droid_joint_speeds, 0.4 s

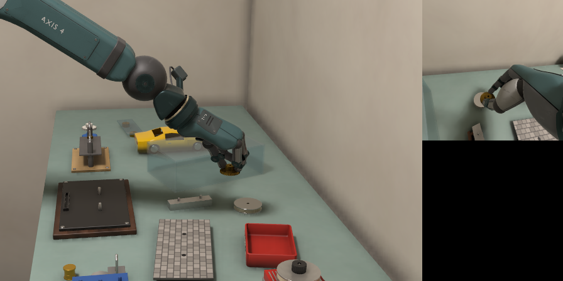R joints 80 28 95 11 45, 212 -651 95, 47 -20 -86, -41 -91 -2, 8, tips 15 30 124, 15 62 125, 6 45 63. Torso joints 488. Base. Camera -869 -650 512, 95 3 -32, 4 -100 3

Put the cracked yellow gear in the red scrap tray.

[0.31, 0.23, -0.30, 0.07, -0.01, 1.00, 0.000, 0.000, 0.000, 0.000, 0.000, 0.000, 0.000, 0.000, 0.000, 0.000, 0.000, 0.000, 0.000]
